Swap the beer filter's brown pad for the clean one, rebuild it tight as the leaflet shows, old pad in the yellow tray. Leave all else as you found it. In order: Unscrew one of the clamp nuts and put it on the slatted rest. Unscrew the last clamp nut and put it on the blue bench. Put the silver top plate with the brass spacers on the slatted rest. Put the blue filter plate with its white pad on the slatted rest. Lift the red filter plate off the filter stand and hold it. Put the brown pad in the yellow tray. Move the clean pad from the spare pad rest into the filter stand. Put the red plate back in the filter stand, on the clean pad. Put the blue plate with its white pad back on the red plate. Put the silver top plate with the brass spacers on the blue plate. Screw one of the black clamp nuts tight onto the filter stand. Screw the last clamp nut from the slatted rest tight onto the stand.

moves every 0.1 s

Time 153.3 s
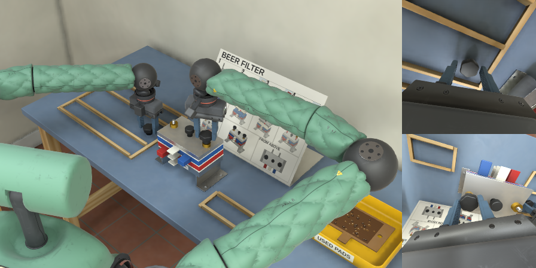C539 R500744545500600500404500529040e588692455 L451781602500600500581500441052e330712566

R501499500500556500500
R502499500500555500500e496490501
R502499500500555499500
R502499499500556499500e495489501
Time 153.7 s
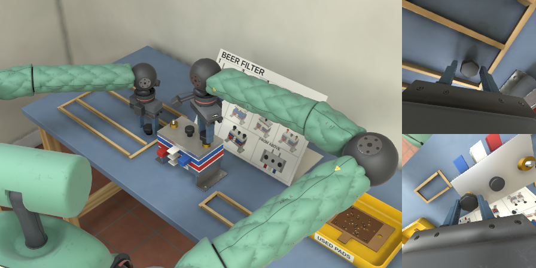C539 R500744545499600500464500593040e587687454 L451781602500600500581500442052e330712566

R502499499500556499500
R502499499500556499500e494487501
R502499499500555499500
R502499498500556499500e493486502
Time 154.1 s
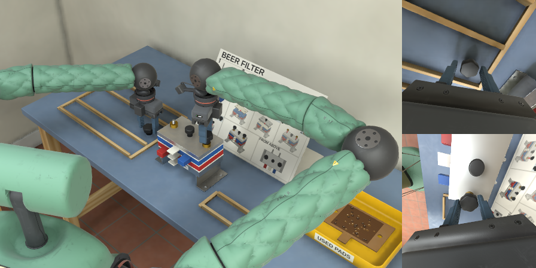C539 R500744546499600500543500590040e586681452 L451781602500600500581500441052e330712566

R502499498500556499500
R502499498499555499500e492486502
R502499498499555499500
R501499498499555500500e491486502
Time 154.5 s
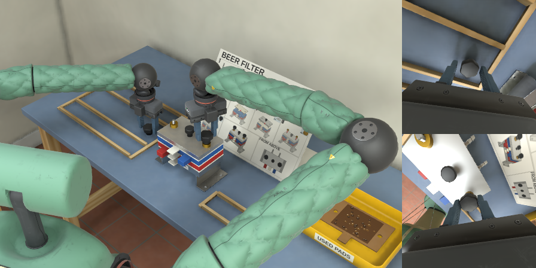C539 R500744546500600501595500531040e583674450 L451781602500600500581500441052e330712566

R501499497499555500500
R501499497499555500500e490484502
R501499497499555500500
R501499497499556500500
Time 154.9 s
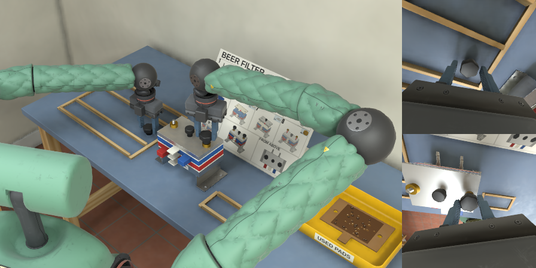C539 R501745546500600501593500462040e580667449 L451781602500600500581500441052e330712566

R500499498499555500500e488484503
R500499498499556500500
R500499498500556500500e485481503
R500499498500556500500
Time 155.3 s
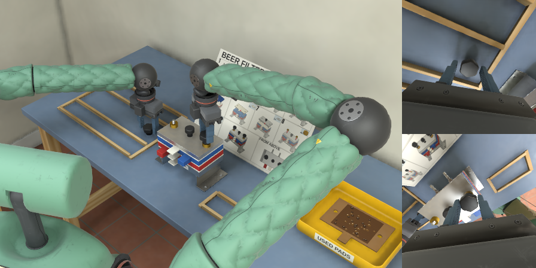C539 R501745546500600500527500404040e575658447 L451781602500600500581500441052e330712566

R500499498500555500500e483480503
R500499498500544500500
R500499499500522500500
hold
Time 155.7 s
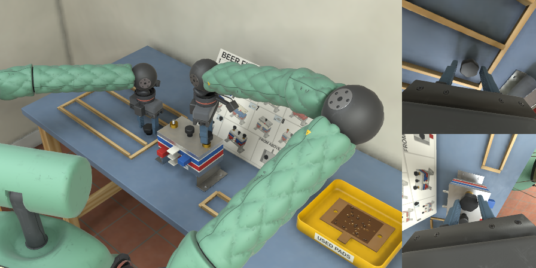C539 R501745545500600500469500405040e570651446 L451781602500600500581500441052e330712566

hold
R500499499500500500510
R500499499500500500507
hold
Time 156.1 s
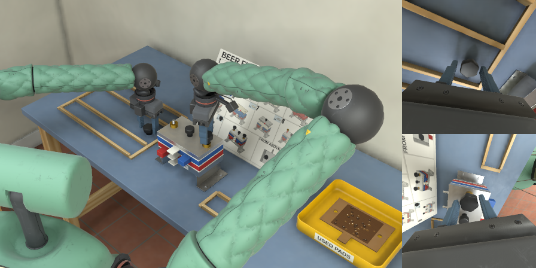C539 R501745545500600500468500405046e570651446 L451781602500600500581500441052e330712566

hold
R499498499500496500500
R499498499500477500500
R499499499500457500500e512521510
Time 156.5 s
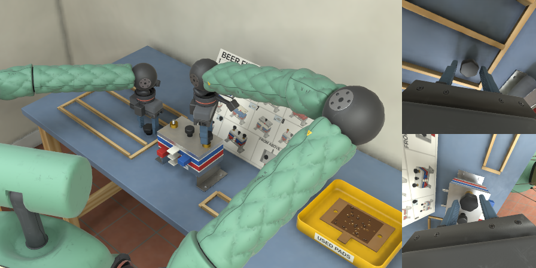C539 R501745545500600500482500402047e571653446 L451781602500600500581500441052e330712566

R500499499500448500500
R500499499500446500500e512524511
R500499499500445500500
R499498499500446500500
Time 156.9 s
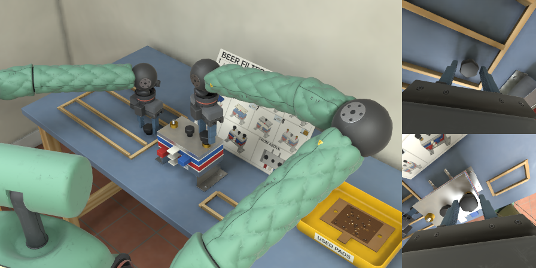C539 R501745545500600500557500418047e577662448 L451781602500600500581500441052e330712566

R499499499500446500500e509523511
R499499499500445500500
R499499499500444500500e507521510
R499499499500446500500
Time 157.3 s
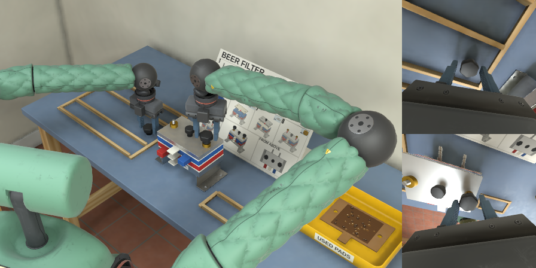C539 R501745545500600500599500484047e581670450 L451781602500600500581500441052e330712566

R499499499500446500500e506519509
R500499499500446500500
R499498499500446500500e505518509
R499498499500445500500
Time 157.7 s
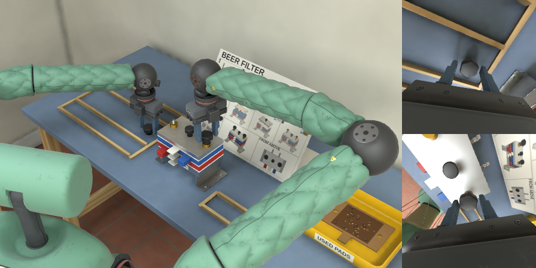C539 R501745545500600500580500560047e584677451 L451781602500600500581500441052e330712566

R499498499500445500500e504517508
R499500499500444500500
R499499499500445500500e503517509
R499499499500446500500
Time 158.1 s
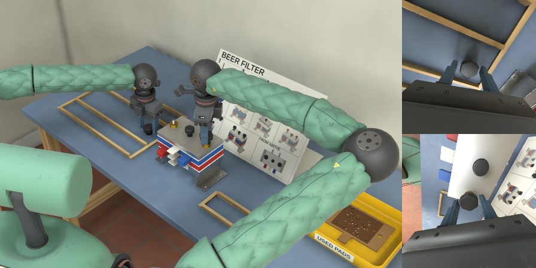C539 R501745545500600500513500599047e587684452 L451781602500600500581500441052e330712566

R499498499500445500500e502515508
R499499499500446500500
R499498500500445500500e501515509
R500499500500445500500
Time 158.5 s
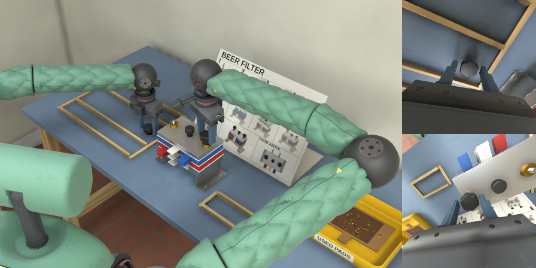C539 R501745545500600500437500578047e588689454 L451781602500600500581500441052e330712566

R499499499500445500500e500513508
R499499499500446499500
R499498499500445499500
R499498499500449500500e500514508
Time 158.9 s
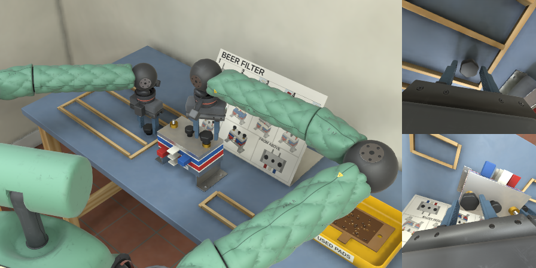C539 R501745545500600500402500518047e589695455 L451781602500600500581500441052e330712566

R500499499500469500500
R499499499500487500500
hold
hold
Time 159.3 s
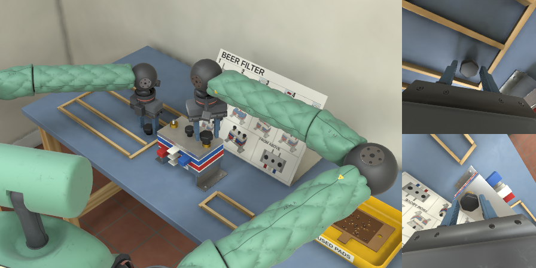C539 R501745545500600500402500479047e589696455 L451781602500600500581500441052e330712566

R499498499500501500481
hold
hold
hold
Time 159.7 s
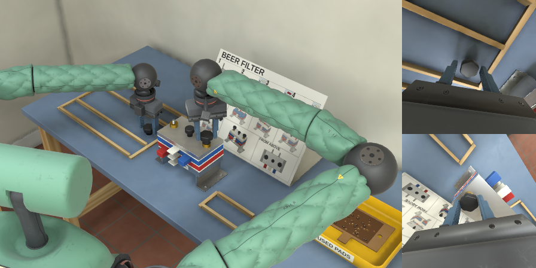C539 R501745545500600500402500480040e589696455 L451781602500600500581500441052e330712566

R501498500500504499500
R501498500500522499500
R501498500500543500500e497493502
R501499500500553500500
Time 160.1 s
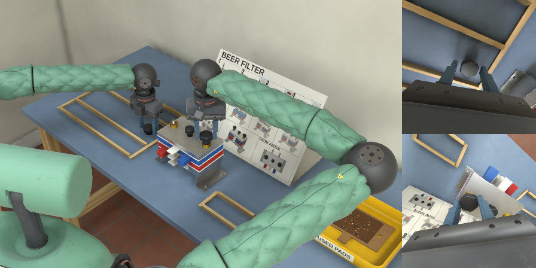C539 R500745545500600500400500500040e589694455 L451781602500600500581500441052e330712566

R501499500500556500500e495489502
R501499500500556500500
R501499500500556500500
R501499500500556500500e495490502
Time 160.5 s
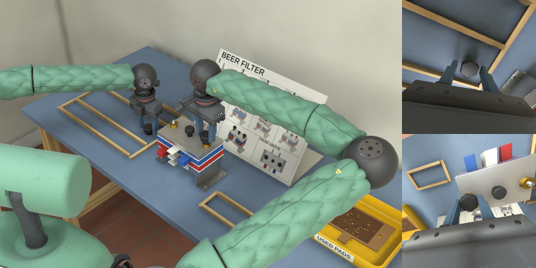C539 R500745545500600500438500578040e588690454 L451781602500600500581500441052e330712566

R502499499500556500500
R502499499500556500500e495489501
R502499499500557500500
R502499499500556500500e493487502
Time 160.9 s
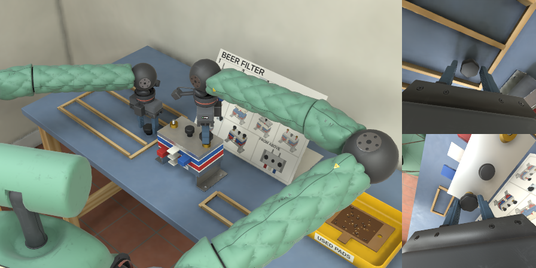C539 R500745546499600500514500599040e587684453 L451781602500600500581500441052e330712566

R502499499499556500500
R502499498499556500500e493487502
R502499498499556500500
R502499498499556500500e492486502
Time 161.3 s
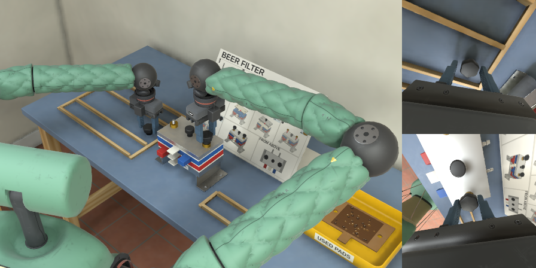C539 R500745546500600501581500559040e584677451 L451781602500600500581500441052e330712566

R502499498499556500500
R501499498499555500500e491486502
R501499498499557500500
R501499498499555500500e491485502
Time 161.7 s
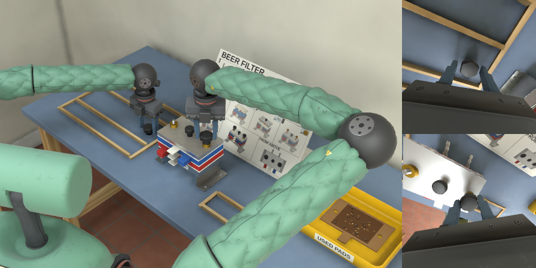C539 R501745546500600501598500481040e581670450 L451781602500600500581500441052e330712566

R501499498499555500500
R501499498500556500500e489484502
R500499498500555500500
R500499498500556500500e487482502
